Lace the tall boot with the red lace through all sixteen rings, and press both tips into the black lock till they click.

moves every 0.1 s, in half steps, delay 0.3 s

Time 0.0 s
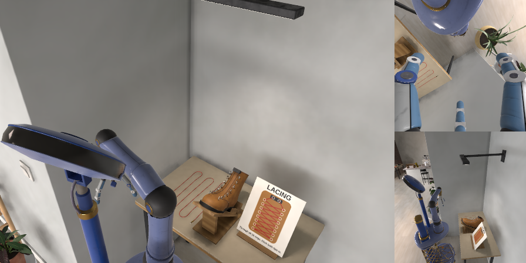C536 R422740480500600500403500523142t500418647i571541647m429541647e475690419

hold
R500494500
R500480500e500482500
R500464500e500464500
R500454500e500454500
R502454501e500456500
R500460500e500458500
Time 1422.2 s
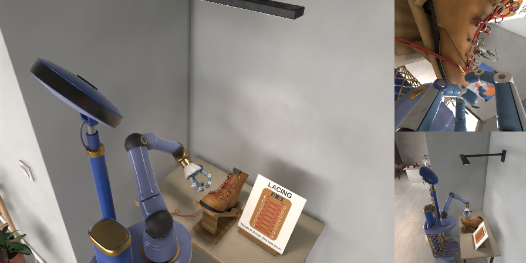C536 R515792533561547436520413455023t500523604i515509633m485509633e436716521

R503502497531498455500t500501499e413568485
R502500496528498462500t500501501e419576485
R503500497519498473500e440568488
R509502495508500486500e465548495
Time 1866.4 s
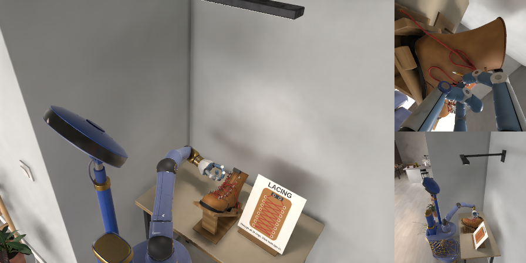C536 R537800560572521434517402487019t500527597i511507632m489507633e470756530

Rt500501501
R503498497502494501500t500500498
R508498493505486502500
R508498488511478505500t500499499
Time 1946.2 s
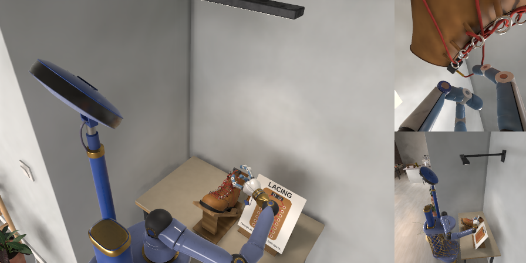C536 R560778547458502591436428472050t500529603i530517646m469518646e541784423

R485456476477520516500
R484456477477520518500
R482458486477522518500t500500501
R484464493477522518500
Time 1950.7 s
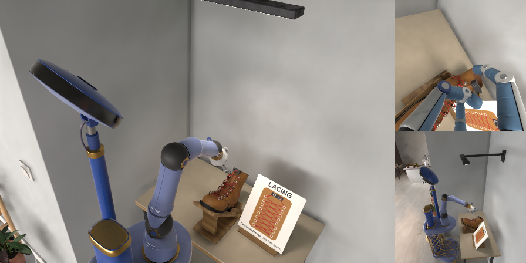C536 R534768561524577559595493471050t500528603i531518647m469518647e480681464

R532456497515508481500t500500501e467498496
R542460488504492467500
R550464481498490462500
R552466473496492461500t500500499
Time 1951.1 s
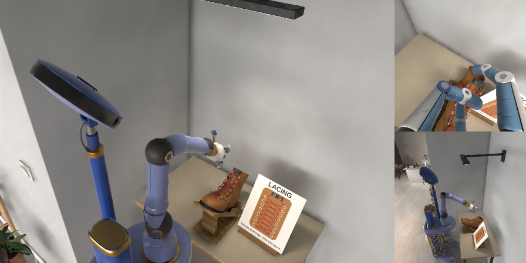C536 R537758563540565564584503445050t500528602i531518647m469518647e469680466

R552468467490494463500
R554470458488496464500
R554476454485498465500t500500501e499498482
R549480450482500468500t500500501e501500478
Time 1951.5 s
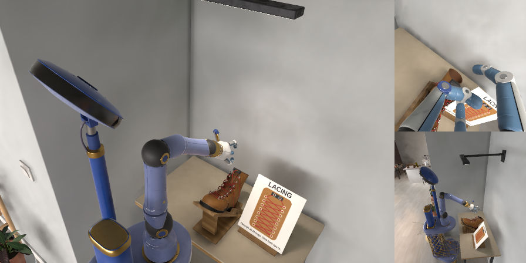C536 R547751558551557564585480450050t500528602i531518647m469518647e467680463

R544482456475502467500e502500486
R534476478462504459500e507500499
R509466513450506451500t500500499
R483456538450506451500
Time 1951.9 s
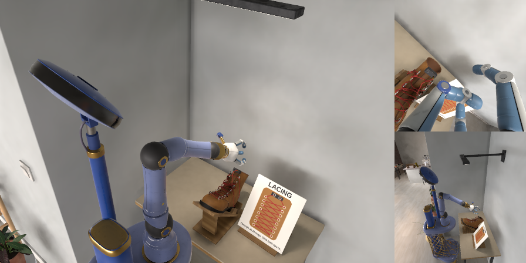C536 R559745548566550556575450456050t500528603i531518647m469518647e466680460

R460452546452506456500
R444450541454508462500t500500501
R435454532457508468500t500500501
R428464524462512476500
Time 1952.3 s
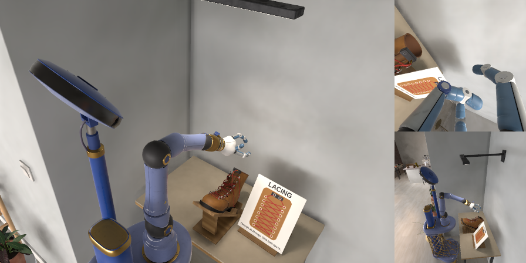C536 R557737553582543538554420475050t500528602i531518647m469518647e468680464

R426492513475520493500
R434528505490530513500t500500499
R446554502505534524500
R453564501512536527500e511512553
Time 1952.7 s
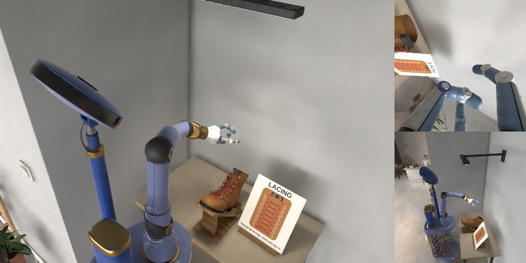C536 R542731557590539519540409494050t500528603i531518647m469518647e470681470

R456562500511534525500t500500501e503512552
R456554500509532519500t500500501e498514548
R459546499508530517500e495512541
R459540499507526514500e491512535
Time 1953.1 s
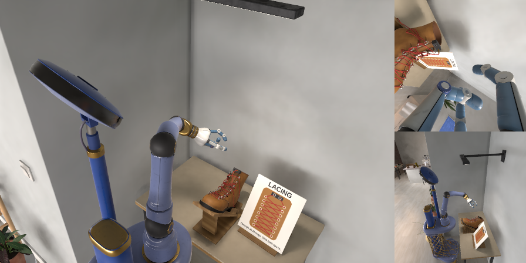C536 R531744556584554500553418478050t500528602i531518647m469518647e472683481

R461532498504522511500t500500499e491510531
R464526497502520510500e490510526
R470520498501516507500e490508522
R477516498502512505500t500500501e490506517
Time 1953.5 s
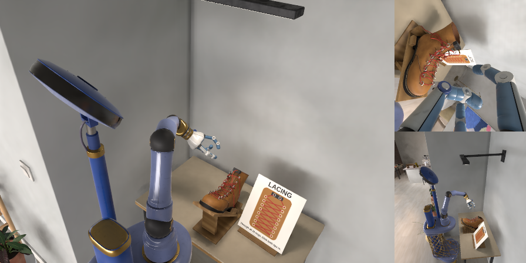C536 R522753556577563487555425464050t500528602i531518647m469518647e471685488

R483510499501508503500t500500501
R489506500501506503500
R496504500
Rt500500499
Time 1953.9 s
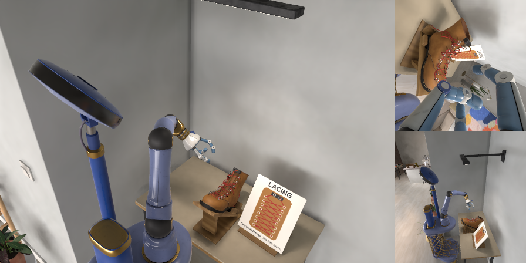C536 R517757555572566481554428457050t500528603i531518647m469518647e469686492

hold
hold
R504518506496500498500t500485516i504503496m496502496
R508540517495502496500t500457530i499500489m501499489
R510558526493502492500t500457528i497498487m503498487
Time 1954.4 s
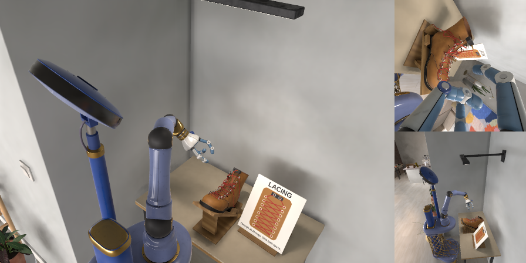C536 R516757555572567480554428456050t500528602i531518647m469518647e469687493

R513568530493502492500i494496490m506496490
R513572530492502494500t500480504i492495495m508495495
R515574531492502494500i491495498m509495498
R514576528491502491500t500498500i490494499m510494499
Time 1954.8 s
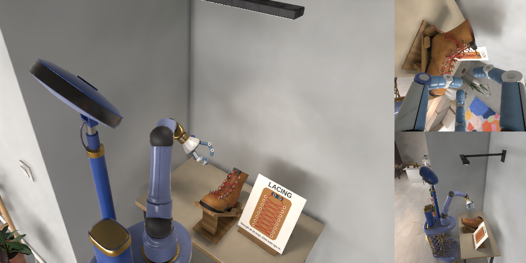C536 R518769560574562475550424459035t500487632i528516634m472516634e469693504

R515576526491502491500t500502500i499500499m500500499
R516576523493502492500t500506499i498499498m502499498
R519576517494502495500t500502500i497498500m503498500
R519576515494502495500t500503500i497498501m503498501e498562549
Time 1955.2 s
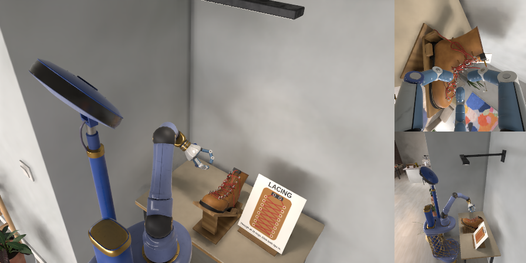C536 R521785566576556469545418464026t500479633i518511632m482511632e470704518

R518574513492502494500i497498501m503498501
R513558510494500495500t500500499i499499499m501499499
R510542507497500497500t500504498i494497497m506497497
R507520503t500499500i499500500m501500500
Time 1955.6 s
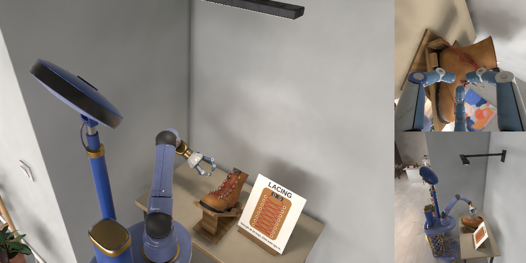C536 R525801569578551463541414468021t500483632i517509633m483510632e470718530

R502506501t500502499i496498498m504498498
R500500500500498500500t500499502i501501502m499500502
hold
Rt500504504
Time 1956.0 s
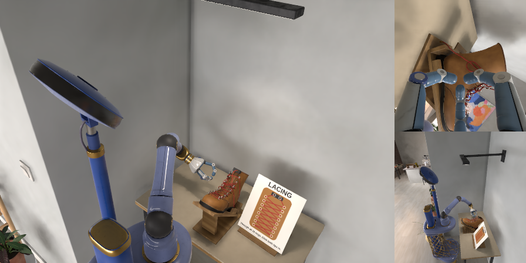C536 R527806570579549462539413469015t500484631i513508631m487508631e471723533

Rt500504504
Rt500509497
Rt500510495
Rt500510495
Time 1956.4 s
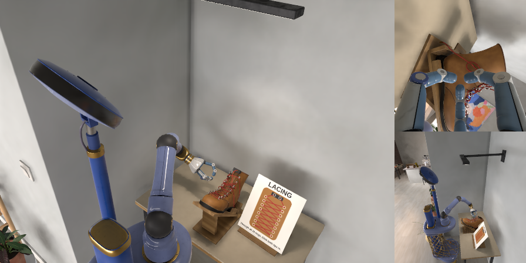C536 R527806571579549463539413470015t500486635i514509633m486508633e471723533

Rt500510494
Rt500509494
Rt500509494
Rt500509493
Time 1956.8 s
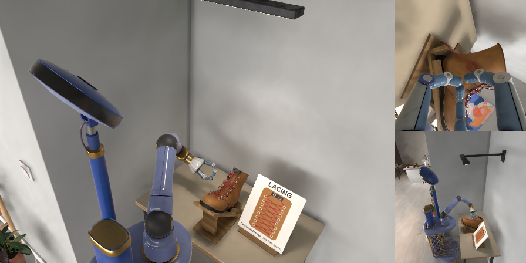C536 R527806571579549463539413470007t500498630i514509633m486508633e471723533

Rt500508493
Rt500508493
Rt500508492
Rt500507492
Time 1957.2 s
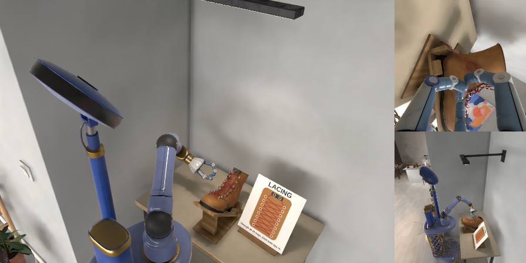C536 R527806571579549463539413470013t500510620i514509633m486508633e471723533

R502502501500502500500t500507492
R513514501503512499500t500507491
R525526503505524498500t500506491
R533532504508532497500t500506491
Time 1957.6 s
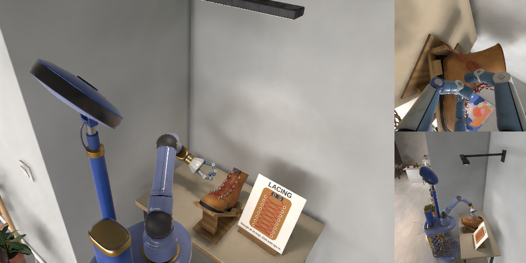C536 R527807571579549462539413469018t500518612i514509633m486508633e471724533

R538536504508536497500t500505493
R538538504508536497500t500503495
R538538504508536497500
R538538504509536495500t500501500
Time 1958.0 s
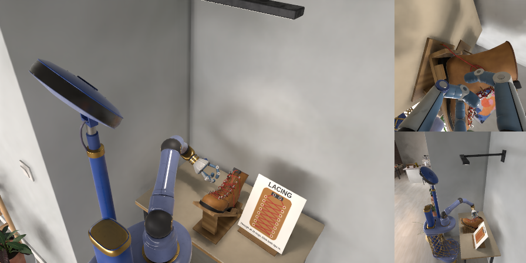C536 R533813571570550448529414458023t500526601i514509633m486508633e477736538

R538536504507534494500
R531532503506528496500t500501502
R527526503505522498500
R516516498503514499500t500499499e524618486
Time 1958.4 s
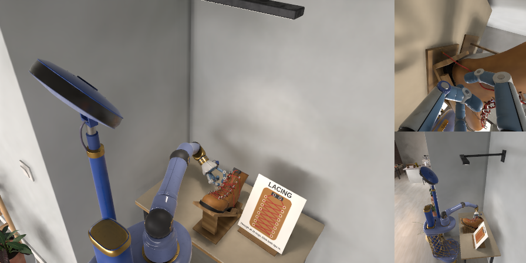C536 R541821571555551434514416447024t500528600i514509633m486508633e486757541

R506508496501506498500t500499499e509564491
R502500496501502498500e502518501
Rt500500498
hold
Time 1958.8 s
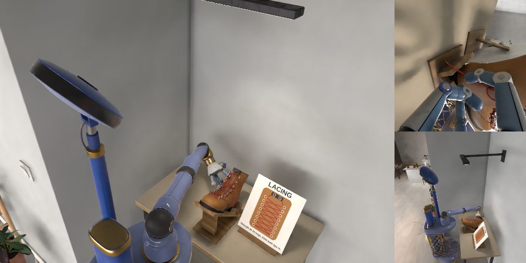C536 R544825571547553429507418443024t500527599i514509633m486508633e491778539

Rt500500499
Rt500500501
R503500499
R507504494t500501502e502474505
R509510489e504450506
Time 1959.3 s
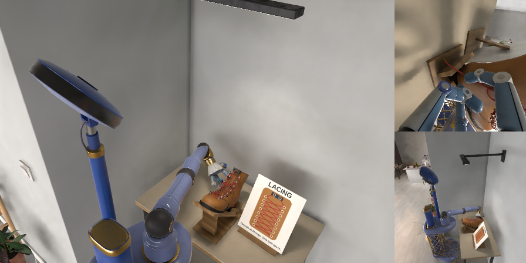C536 R544825571547553429507418443024t500527598i514509633m486508633e491778539

R510512483t500499498e506448507
R510512483t500499499e505458504
R511510485
R508510486t500500499
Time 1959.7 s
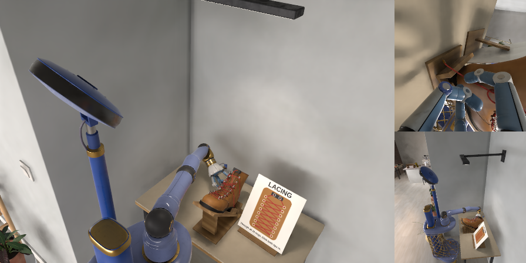C536 R545827569547552429507418444025t500528600i514509633m486508633e492771539

R506504492t500500499
hold
Rt500500501
R500500500t500500502
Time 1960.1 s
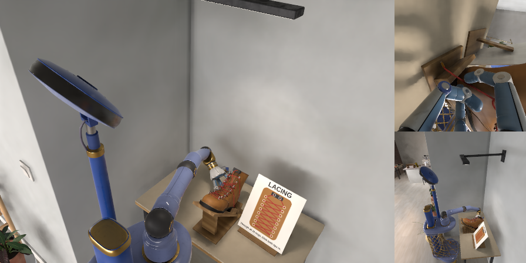C536 R548829566547553429507418443024t500527598i514509633m486508633e492766539

Rt500501502
R502502496
R502504495t500500498
R503504493t500499499
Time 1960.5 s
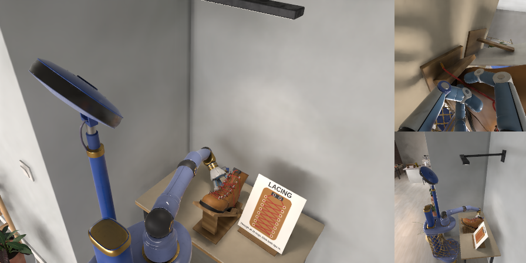C536 R548829566547553429507418443024t500527599i514509633m486508633e492766539

R505504494
R505504494t500499499
R503504493t500500499
R502502495t500501500
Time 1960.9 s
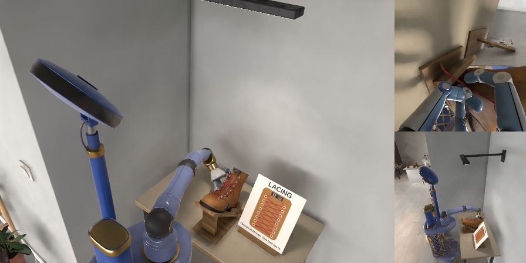C536 R548830565547553429507418443024t500527598i514509633m486508633e493764539

R502502495
R502502496t500500502
R502502496t500500502
hold
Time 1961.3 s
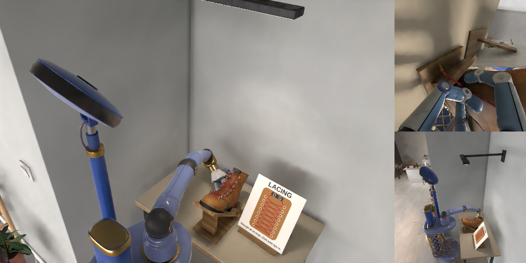C536 R549831564547553429507418443024t500527598i514509633m486508633e493763539

Rt500500498
Rt500499499
Rt500499499
Rt500500499i497498501m504498501
hold
Ri496498500
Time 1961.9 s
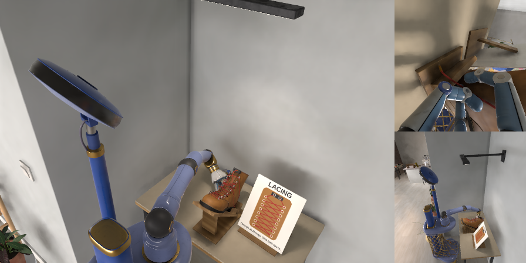C536 R549831563547553429507418443023t500527598i514508633m486508633e493763539

Rt500500501i495497499m505498499
Rt500500502i495497498m505497498
Ri495497498m505497497
Ri495497498m505497498
Rt500500498i495497498m505497497
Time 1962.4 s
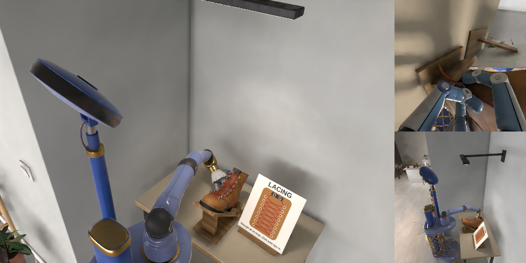C536 R549831563547553429507418443017t500527598i510506633m491506633e493763539

Ri495497497
Ri495497497
Ri495497497
Ri494498497
Rt500500501i494498497
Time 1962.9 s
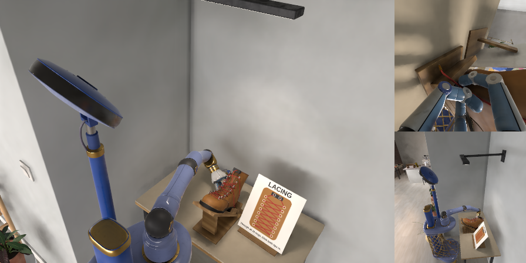C536 R549831563547553429507418443011t500527597i505502631m493504633e493763539

Ri494498496
R499496502t500500502i494498496
R498490504t500501502i494498496
R497486503
R497488503t500500498i493499495
Rt500499499
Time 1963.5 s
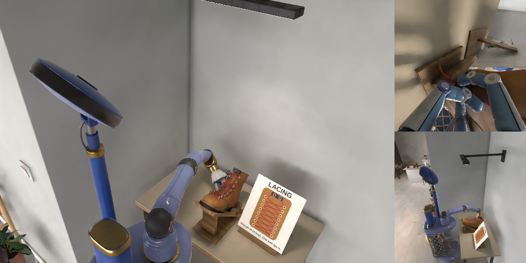C536 R549830563547553429507418443010t500527599i504500631m492503632e493762539

R500498500
Rt500499499
Rt500500499
hold
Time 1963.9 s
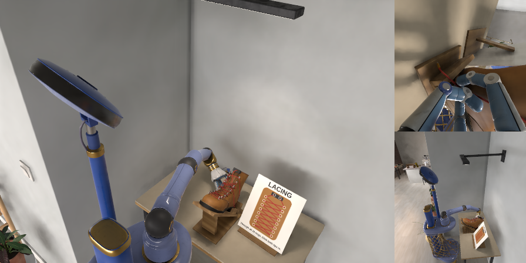C536 R549828564547553429507418443010t500527598i504499631m492503632e493761539

Rt500500501
Rt500500502
R494492504499496502500t500501502
R486482511498490505500
R479476517497484507500t500500498
R478474519495484506500t500499499
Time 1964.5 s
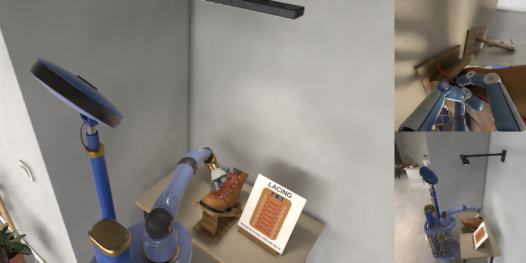C536 R548827564548553430509418444010t500527600i504499631m492503632e493760539

R480472515495484506500t500499499
R481470513496482509500t500499499
R482466510496480509500t500500499
R484466506495478511500t500501500
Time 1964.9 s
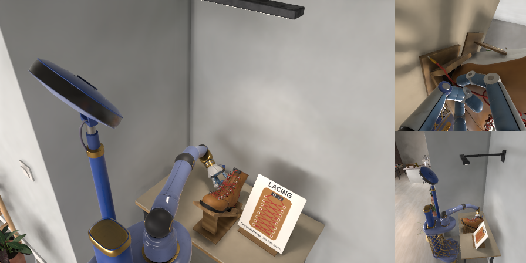C536 R544823568553553434518417448010t500527598i504499631m492503632e489754540

R486464502495478511500
R487462499493478510500t500501502
R490462498493478510500t500500502
R490462498495478511500
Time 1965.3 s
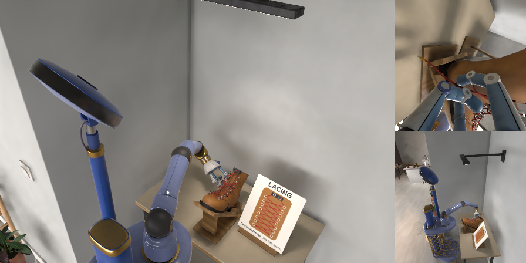C536 R541815570559555441532417455010t500527598i504499631m492503632e486741538

R493462497500482509500t500499499e486444478
R494462495504488506500t500499499
R494460495506494505500t500499499
R495460496508496506500t500500499
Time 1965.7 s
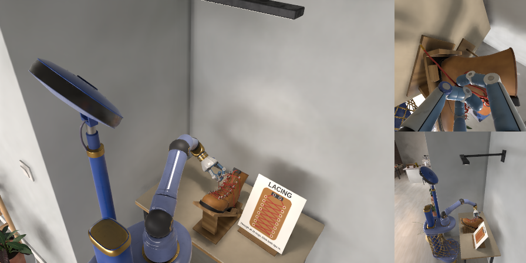C536 R539807569564558450545419463010t500527599i504499631m492503632e483729534

R497462497509496504500
R497462497509496504500
R497464497507496503500t500500501
R497468497507496503500
